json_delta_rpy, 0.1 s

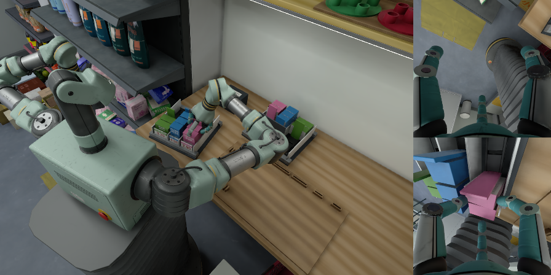R 436 -31 116, -17 37 -92, -50 -83 -24, 61, tips 0 -39 147, 33 20 147, -33 19 146. L 273 401 204, 0 0 -100, 68 -74 0, 142, tips 0 82 147, 71 -41 147, -71 -41 147. Base. Camera -200 -450 929, 57 32 -75, 50 -87 1

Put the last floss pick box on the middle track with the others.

{"right": {"position": {"x": -2.3, "y": -3.0, "z": 0.0}}}
